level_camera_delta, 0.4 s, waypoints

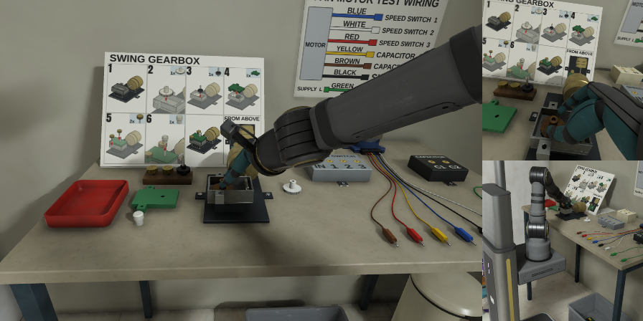R -17 255 462, -60 79 16, 22 -3 98, 14, tips 13 21 104, 13 59 105, 6 36 62. Base. Camera 1179, 2 42 91, 100 -4 0

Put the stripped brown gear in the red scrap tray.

R495506501500500500498t500502500i500498500m500500500 B500500500
